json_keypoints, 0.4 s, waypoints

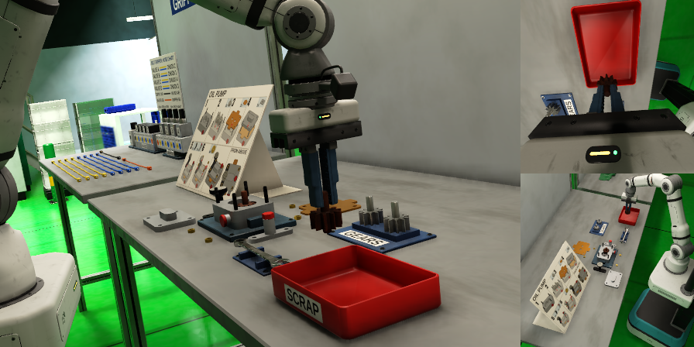R 559 -221 128, -1 0 -100, -97 -26 1, 11. Camera 355 -971 301, 16 97 -17, 97 -18 -13
{"arm": {"points": [559.5, -221.7, 247.6, 573.5, -217.2, 127.5, 543.6, -225.3, 127.7]}}

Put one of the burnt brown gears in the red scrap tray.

{"arm": {"points": [570.5, -307.8, 234.3, 579.2, -305.5, 114.2, 559.9, -310.7, 114.4]}}
